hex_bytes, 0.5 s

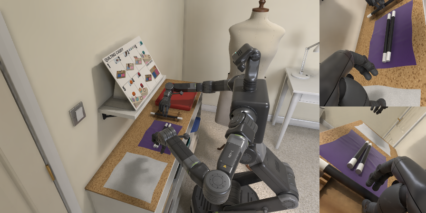R 19 928 1301, -11 92 -38, -27 -39 -88, 23, tips 15 28 124, 24 66 125, 7 66 125, -10 40 66, -22 40 59. L -18 826 851, -16 98 6, 18 9 -98, 44, tips 15 -17 124, 24 -76 126, 6 -76 125, -10 -40 67, -22 -39 59. Base. Camera 961, -2 55 84, 100 3 0

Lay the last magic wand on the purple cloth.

7FD7FE809800800800CAC8007ED8018027C58018007CC8008008008008008008008008008008008008008A6800800800800800800800800800800800800800800800800800800
